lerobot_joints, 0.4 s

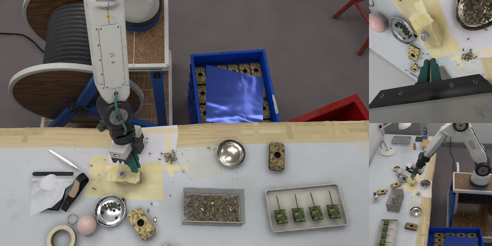R joints 93 25 122 -117 -12 46, 241 -621 111, 16 -47 -87, 36 85 -39, 5. Camera 363 -889 1136, 3 37 -93, 100 -3 2
{"j1.pos": 93.4, "j2.pos": 24.8, "j3.pos": 122.1, "j4.pos": -116.5, "j5.pos": -11.9, "j6.pos": 45.6, "grip.pos": 5}

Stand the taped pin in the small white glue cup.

{"j1.pos": 98.5, "j2.pos": 24.2, "j3.pos": 121.9, "j4.pos": -108.7, "j5.pos": -17.6, "j6.pos": 62.5, "grip.pos": 0}
